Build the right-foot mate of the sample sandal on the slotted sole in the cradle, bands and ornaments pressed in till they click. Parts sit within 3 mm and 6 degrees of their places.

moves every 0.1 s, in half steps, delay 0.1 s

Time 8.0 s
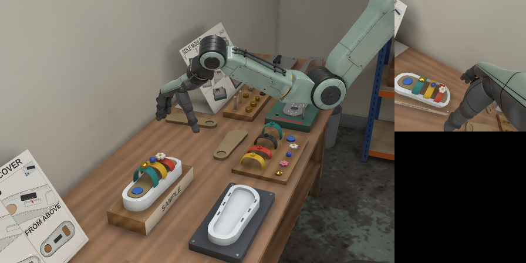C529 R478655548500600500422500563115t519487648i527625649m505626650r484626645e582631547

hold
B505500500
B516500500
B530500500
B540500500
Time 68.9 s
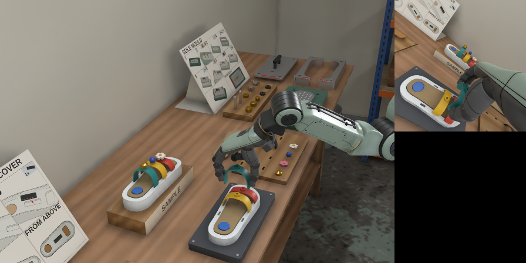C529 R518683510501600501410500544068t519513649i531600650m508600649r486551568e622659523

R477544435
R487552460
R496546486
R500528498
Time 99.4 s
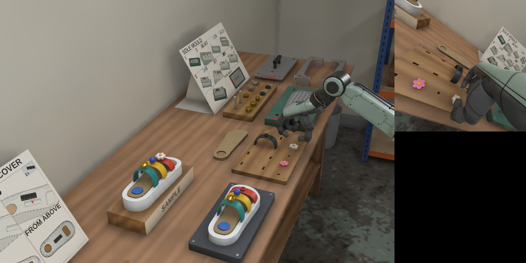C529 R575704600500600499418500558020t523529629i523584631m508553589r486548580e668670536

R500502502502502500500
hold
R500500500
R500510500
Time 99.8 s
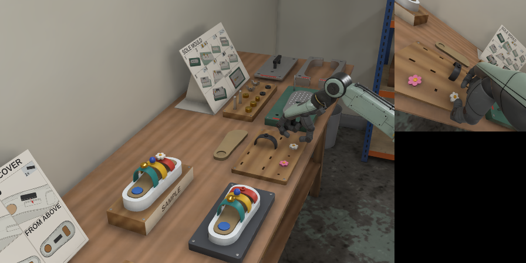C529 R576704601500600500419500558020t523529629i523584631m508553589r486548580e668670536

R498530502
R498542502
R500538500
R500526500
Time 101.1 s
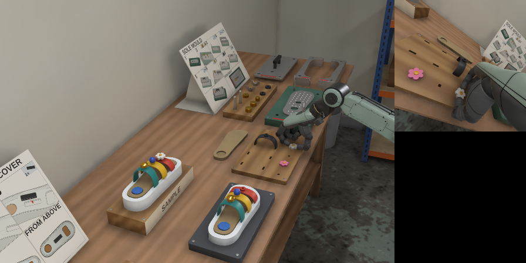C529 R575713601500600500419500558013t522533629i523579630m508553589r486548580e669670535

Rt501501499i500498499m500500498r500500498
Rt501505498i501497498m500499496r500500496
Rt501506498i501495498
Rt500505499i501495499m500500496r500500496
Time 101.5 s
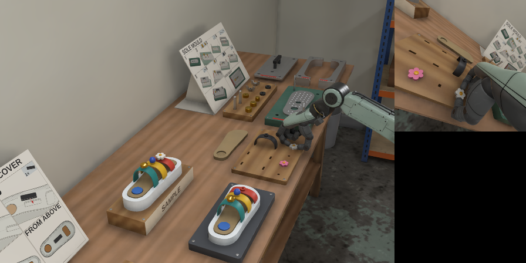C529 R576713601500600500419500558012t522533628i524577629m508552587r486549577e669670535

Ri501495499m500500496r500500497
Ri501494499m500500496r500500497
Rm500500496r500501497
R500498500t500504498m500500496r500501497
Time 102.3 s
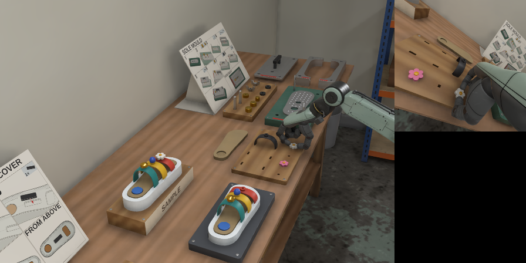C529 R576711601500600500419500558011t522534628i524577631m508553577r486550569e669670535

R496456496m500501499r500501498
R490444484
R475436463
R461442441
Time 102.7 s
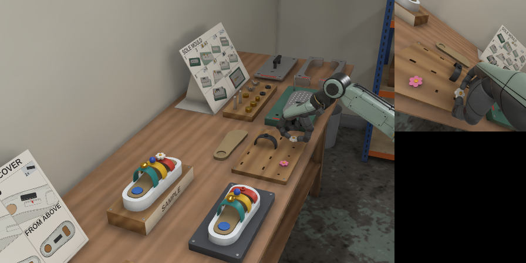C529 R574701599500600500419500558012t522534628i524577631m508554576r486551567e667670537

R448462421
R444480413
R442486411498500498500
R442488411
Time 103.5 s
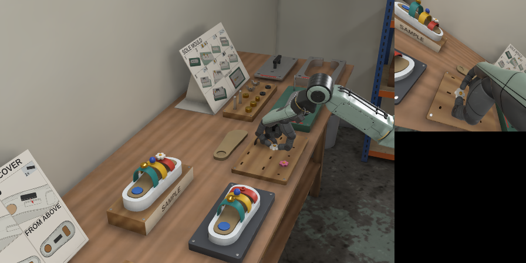C529 R550690561501600500419500559012t522534628i524577631m508554576r486551567e652669538

R442488411
R442486411
R444486411
R444486411
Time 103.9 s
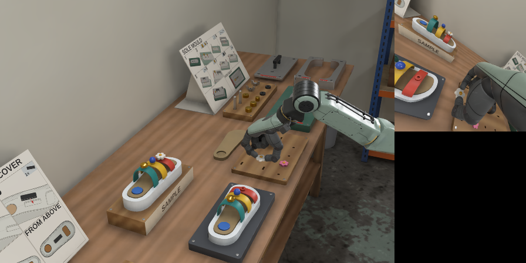C529 R537688541502600499419502559012t522534628i524577631m508554576r486551567e639667534

R446488415
R454498429
R467508447
R479510468
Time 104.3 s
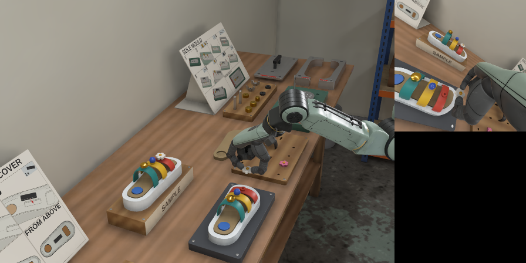C529 R526686524502600499419502559012t522534628i524577631m508554576r486551567e628663528

R492506488
hold
R502500502
hold
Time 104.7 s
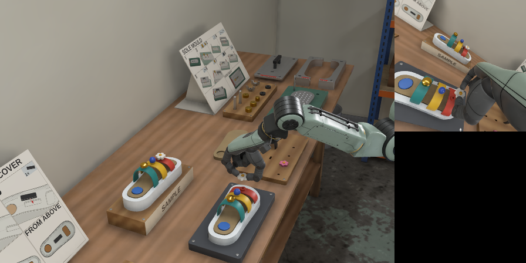C529 R524688521502600499419502559012t522534628i524577631m508554576r486551567e628662527

R500508500498500500500
R500524500496504498500
R502534502496506498500
R502532502498504498500
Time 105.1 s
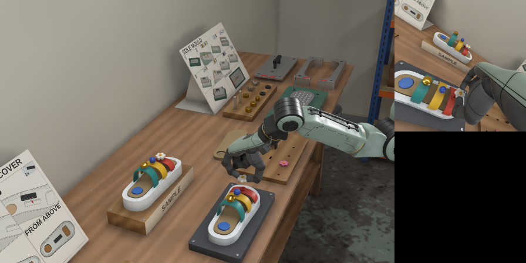C529 R525691521503600497420504560012t522534628i524577631m508554576r486551567e629663528

R500524502
R500514500
R500510500
R500508500
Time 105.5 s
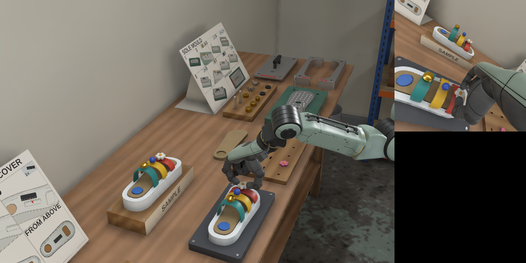C529 R525696521503600496421505561012t522534628i524577631m508554576r486551567e629663528

R502506500
R502504500
hold
hold
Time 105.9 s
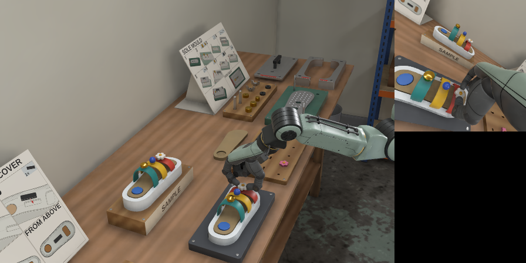C529 R525696521503600496421505561012t522534628i524577631m508554576r486551567e629663528

R500502500t500502500i500497499
Rt499500500i500499500
Rt500499500i500501500
R502500500
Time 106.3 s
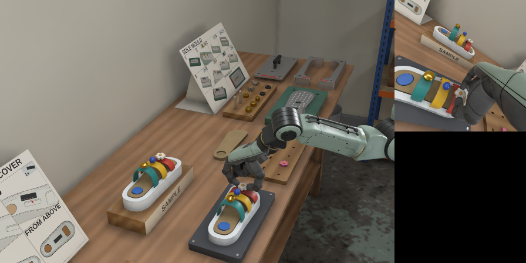C529 R525696521503600496421505561013t522534629i524578631m508554576r486551567e629663528

R502496502t500499500i500501500
R500490502t500498500i500501500
R494486504t500494502i499505500m500500501r500500501
R488486506t500496500m500499506r500498506
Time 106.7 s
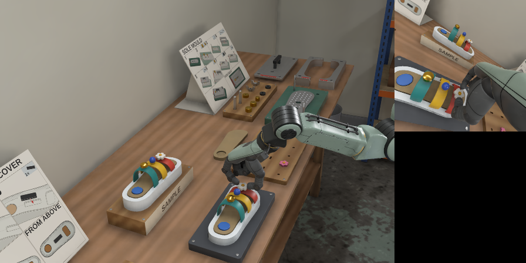C529 R524695522503600496421505561017t522531629i523580631m508554576r486551567e629663528

R480490514t500498499m500498509r500497508
R474494519m500498509r500497508
R482502512m500500507r500499506
R492508506r500500504
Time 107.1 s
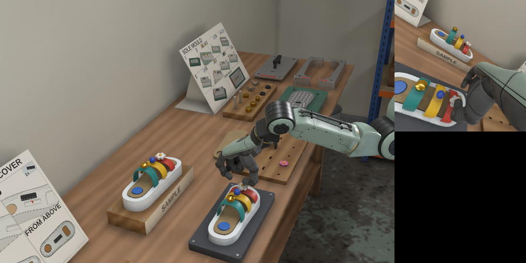C529 R520694525504600496421505561020t522529628i523584631m508552587r486548577e625661528

R498510502r500501503
R500512500m500500501
R500518500r500500501
R500522500
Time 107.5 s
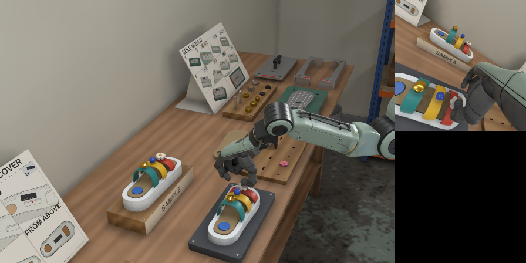C529 R520695525503600496421505561020t522529627i523584631m508552589r486549580e625661529

Rt501500502
R498518502
R498504502
R498494502t501499503
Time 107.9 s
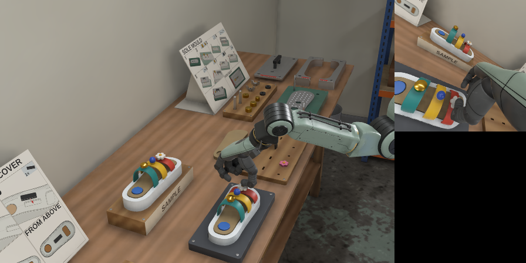C529 R520695525503600496421505561019t522530628i523584631m508552589r486548580e625661529

R498492502t501499503
hold
Rt500500499
hold
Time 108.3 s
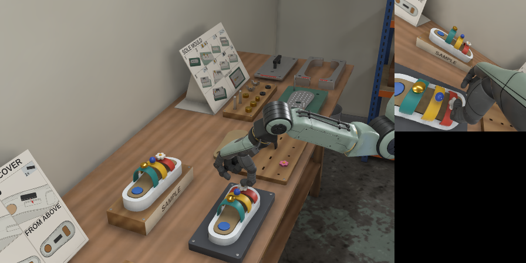C529 R520694525503600496421505561020t523529630i523584631m508552589r486548580e625661529

R500498500t500499499i500501500
R500480500500498500500t499495500i499505500
R504456500500496500500t498492503i498508503
R514434504502492502500t495490509i498510508
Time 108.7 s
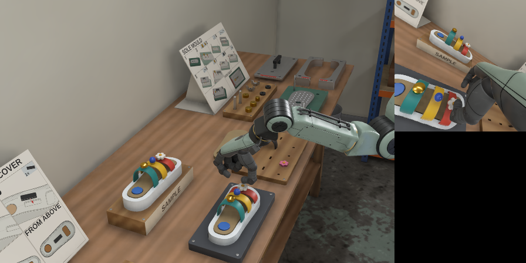C529 R520689525503600496420505560027t522524630i522588632m508552589r486548580e624661528

R528422507502486502500t496490514i498510513
R544420513502484502500t499491515i499507515
R558426517504482502500t503492510i499510510
R566436518504482502500t503494505
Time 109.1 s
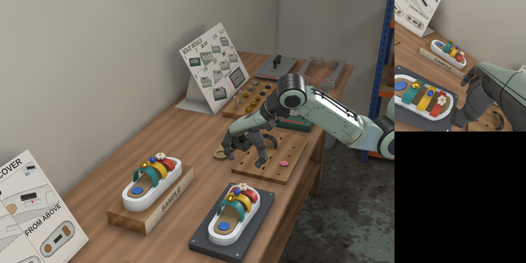C529 R529672528500600499413501550047t519511647i519602649m508552589r486548580e627662530

R566446518502486500500i500504501
R554458515500490498500t499497500
R538472511500494498500t499498500
R520486506t498498500
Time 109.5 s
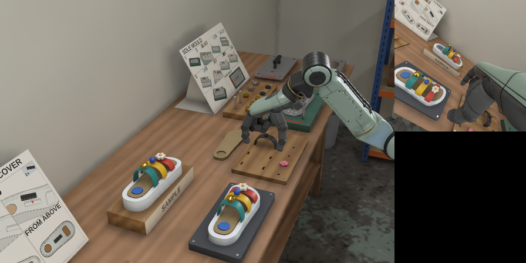C529 R541662531499600500410499543053t520507649i519606650m508552589r486548580e632664532

R506496502t499499500
hold
hold
hold
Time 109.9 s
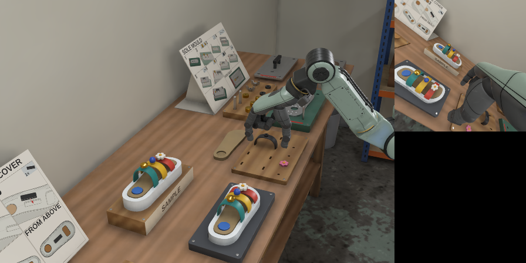C529 R542662531500600500410500543054t519506649i519606650m508552589r486548580e632664532

hold
hold
hold
hold
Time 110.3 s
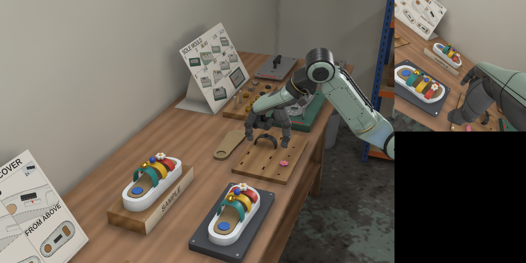C529 R542662531500600500410500543054t519506649i519606650m508552589r486548580e632664532

hold
hold
hold
hold
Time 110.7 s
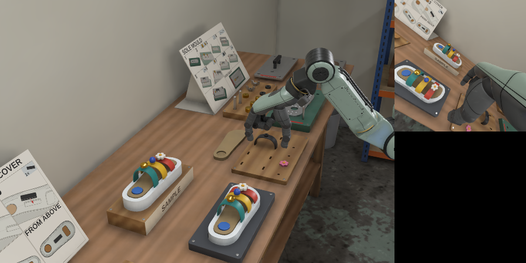C529 R542662531500600500410500543054t519506649i519606650m508552589r486548580e632664532

done
